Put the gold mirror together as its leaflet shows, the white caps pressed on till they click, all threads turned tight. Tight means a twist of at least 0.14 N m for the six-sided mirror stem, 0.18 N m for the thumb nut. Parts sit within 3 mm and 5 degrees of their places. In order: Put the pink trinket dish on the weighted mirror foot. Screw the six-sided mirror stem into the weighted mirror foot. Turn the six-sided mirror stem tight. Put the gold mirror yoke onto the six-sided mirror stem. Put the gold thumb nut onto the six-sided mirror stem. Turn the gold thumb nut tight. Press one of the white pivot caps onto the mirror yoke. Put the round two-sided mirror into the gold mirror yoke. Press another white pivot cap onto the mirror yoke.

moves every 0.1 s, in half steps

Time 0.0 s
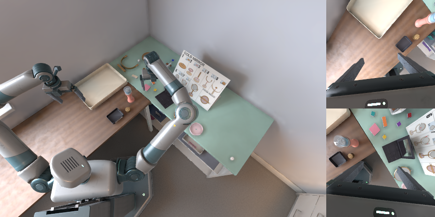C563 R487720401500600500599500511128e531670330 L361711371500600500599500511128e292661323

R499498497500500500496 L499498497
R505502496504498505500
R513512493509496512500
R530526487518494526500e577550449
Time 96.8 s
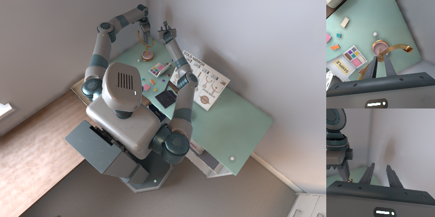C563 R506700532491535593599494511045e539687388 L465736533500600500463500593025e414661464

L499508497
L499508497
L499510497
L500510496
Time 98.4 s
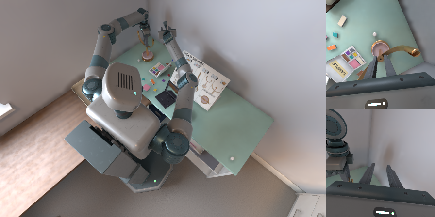C563 R506700532491535593599494511045e539687388 L464742533500600500464500593025e413664464

R515504460492500498500 L502498497500596500500
R529510429483500497500 L502498497500632500500e515504502
R541518399474500497500 L502498497500644500500
R551522377468500496500 L502498497500648500500
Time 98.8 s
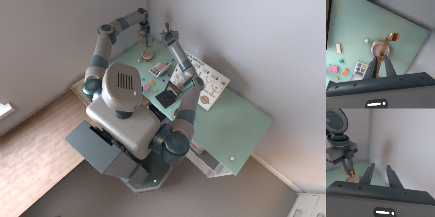C563 R510701523492542590599494511045e548690385 L464742533500600500523500597025e414665464

R555526366465500497500e602502457 L502498497500648500500
R556526359464500496500 L502498497500648500500
R556526355462500495500 L502498497500650500500
R558526351460500494500 L502498497500650500500e514506499
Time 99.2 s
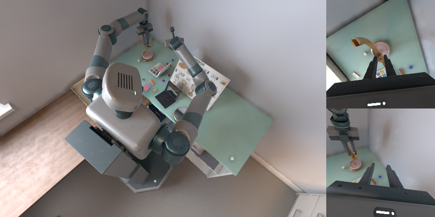C563 R519706498494561579599494512045e565691377 L465742533500600500593500537025e414666464

R559526350459500495500 L502498497500650500500
R561524351459500495500 L502498497500650500500
R561524351459500495500 L502498497500650500500
R559524350459498495500 L502498497500650500500e514504499
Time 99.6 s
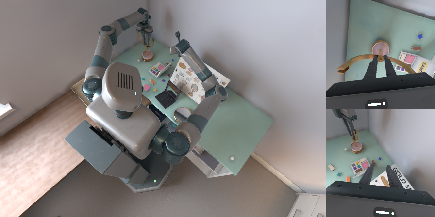C563 R529711474496576564599494513045e578690368 L465742533500600500589500454025e414666464

R560524348459498495500 L502498497500650500500
R562524349462498495500 L502498497500650500500
R564526353465500497500 L502498497500648500500
R566528358470498497500 L502498497500648500500e513504501
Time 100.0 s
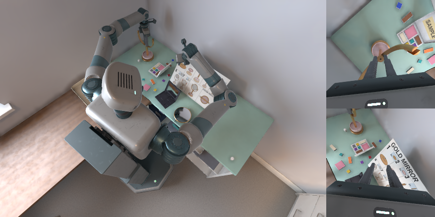C563 R539715450498588548599495515045e589688358 L465742533500600499524500403025e415667464

R568532362474498497500e565508424 L502498497500650500500
R568534366478496499500e566508415 L502498497500650500500
R570534367480496498500 L502498497500650500500
R571536366482494499500 L500498496500650500500
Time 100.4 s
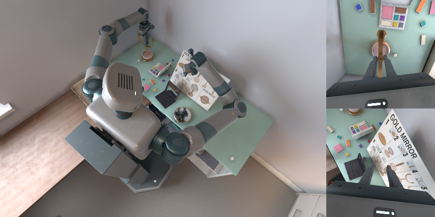C563 R550721428498593538598495517045e600690344 L465742533499600500443499418025e415666464

R574538365482496499500 L500498496500650500500
R574536365481496501500 L500498496500650500500
R572536364481496501500 L500498496500650500500e511504504
R572536364482494499500e547502380 L500498496500646500500
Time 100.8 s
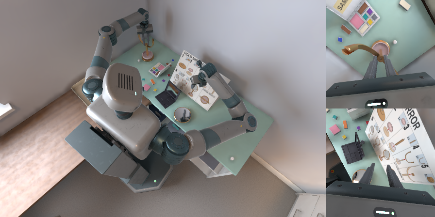C563 R561727406497596529598497520045e610692326 L465742533499600500401500489025e414667464

R573538362482494499500e541500374 L502498497500612500500
R574536360482494499500 L502498497500562500511
R573536362481496501500 L502498497500490500500
R571536366482496499500 L499496497500426500500
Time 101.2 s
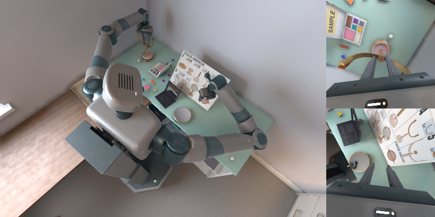C563 R574733384497598519597499523045e616692303 L465742533500600500401500517036e414666464

R569536369484494500500 L498494499500384500500
R568536371487494499500 L497494498500364500500
R568540371489492499500 L497496498500356500500
R568542371490492497500 L499496497501354498500e511498504
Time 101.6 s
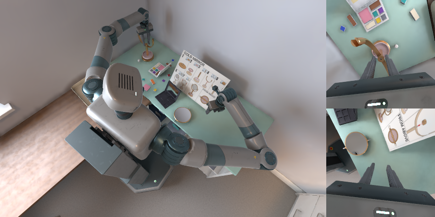C563 R585740363496599512596500527045e618690280 L465741533500600500417500445036e414667464

R568544371493490496500e487466355 L499496497501354498500
R568544371493490496500 L499496497500354500500
R568542371493490496500 L499494497500354500500
R566544370493490496500 L497498496500356500500
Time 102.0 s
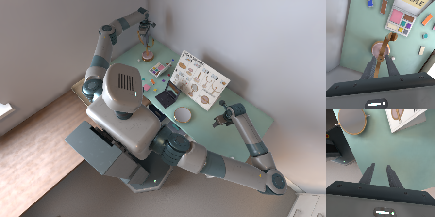C563 R596747342498600508595500532045e615683255 L465741533500600500485500401036e414665464

R568544371493490496500 L498500499500356500500
R568542371495490497500 L498498499500354500500
R567542373495490497500 L498498499500354500500
R567542373495490497500 L499498497500354500500
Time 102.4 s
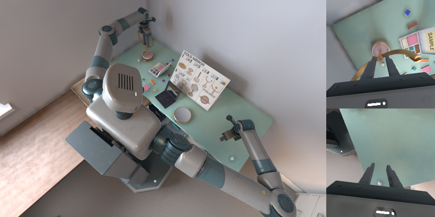C563 R607755321499600505592499538045e608673235 L465741533500600500563500422036e414666464

R563542375495490497500 L497498498500354500500e509496500
R564540378493490496500 L498500499500354500500
R561538383493490496500 L498498499500356500500
R551530405495492497500 L499498497501356498500e507496499
